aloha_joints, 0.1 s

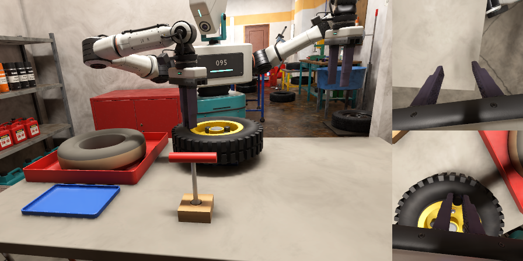R joints 112 50 -96 108 106 -96 -53, 423 -222 994, 0 -1 -100, -93 -37 0, 20. L joints 127 47 -107 88 -66 102 -64, 468 282 1078, 0 0 -100, -97 25 0, 62. Torso joints 314. Base. Camera 1153 -409 1197, -92 26 -29, 29 96 -6
[2.220, 0.823, -1.873, 1.543, -1.144, 1.772, -1.124, 0.48, 1.955, 0.866, -1.679, 1.890, 1.856, -1.672, -0.925, 0.16, 0.314, 0.000, 0.000, 0.000]

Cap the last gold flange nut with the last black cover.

[2.220, 0.823, -1.873, 1.543, -1.144, 1.772, -1.123, 0.48, 1.924, 0.785, -1.668, 1.935, 1.855, -1.622, -0.768, 0.11, 0.314, 0.000, 0.000, 0.000]
